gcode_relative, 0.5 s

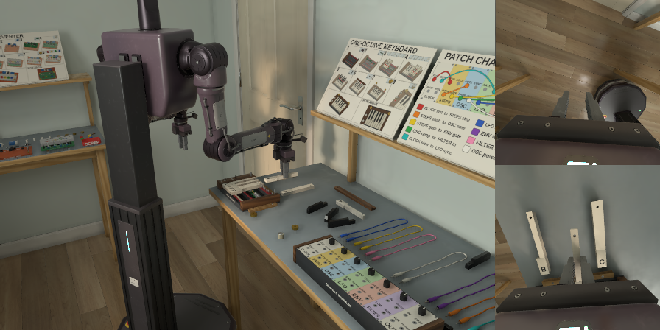R 457 -279 64, 1 -1 -100, -56 -83 0, 11. L 534 358 57, 0 0 -100, -29 -96 0, 31. Base. Camera -1061 -1163 804, 76 54 -37, 56 -83 -4

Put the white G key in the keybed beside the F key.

T1 G91 G1 X-110.5 Y55.3 Z13.2 A0.2 B0.2 C3.2 S0.2
